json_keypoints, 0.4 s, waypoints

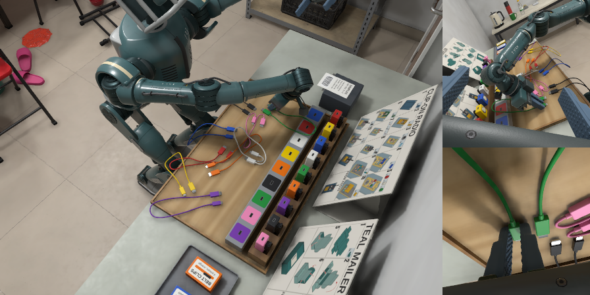R 476 78 24, -40 6 -92, -15 -99 0, 12. L 477 287 305, -8 -98 -19, -77 18 -61, 110. Base. Camera 774 -768 1081, -29 47 -84, 85 53 0
{"right": {"points": [523.8, 71.0, 133.8, 478.5, 94.0, 24.0, 473.6, 62.8, 24.0]}, "left": {"points": [485.6, 404.2, 327.8, 426.6, 298.4, 264.8, 526.5, 275.1, 344.5]}, "base": [0.0, 0.0, 0.000]}

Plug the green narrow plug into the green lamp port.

{"right": {"points": [518.2, 58.7, 170.3, 479.5, 74.7, 57.4, 476.5, 54.7, 57.4]}, "left": {"points": [486.3, 404.5, 327.6, 427.3, 298.7, 264.7, 527.3, 275.4, 344.4]}, "base": [0.1, 0.0, 0.000]}
